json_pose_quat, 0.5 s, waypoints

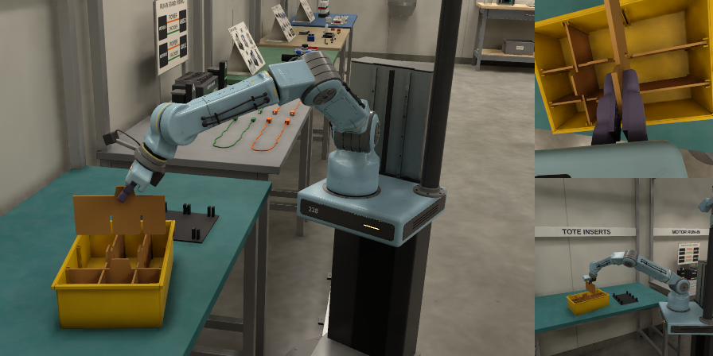R 753 -174 215, 38 -44 -81, -76 -65 -1, 3. Camera 1589 809 719, -76 -55 -34, -59 80 3
{"arm": {"position": [0.753, -0.174, 0.215], "rotation": [0.125, 0.863, -0.402, 0.280], "gripper": 0.003}}

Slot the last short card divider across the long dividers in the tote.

{"arm": {"position": [0.753, -0.174, 0.149], "rotation": [0.130, 0.864, -0.400, 0.277], "gripper": 0.000}}
